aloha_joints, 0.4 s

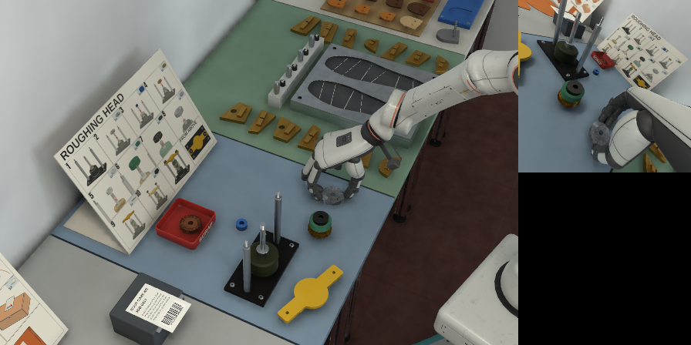R joints 8 19 123 61 33 -116, 580 39 22, 0 0 -100, 77 63 0, 50, tips 21 29 177, 34 101 178, 9 100 178, -14 58 84, -31 58 76. Torso joints 472. Base. Camera -92 1006 1350, 47 -49 -73, -72 -69 0
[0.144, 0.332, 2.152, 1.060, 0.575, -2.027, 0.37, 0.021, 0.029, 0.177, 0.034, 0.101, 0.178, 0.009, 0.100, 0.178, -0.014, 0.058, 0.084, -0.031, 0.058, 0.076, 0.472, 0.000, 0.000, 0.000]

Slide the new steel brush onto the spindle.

[0.145, 0.293, 2.150, 0.996, 0.593, -1.963, 0.26, 0.022, 0.038, 0.175, 0.033, 0.097, 0.177, 0.009, 0.097, 0.177, -0.014, 0.059, 0.081, -0.031, 0.059, 0.073, 0.472, 0.000, 0.000, 0.000]
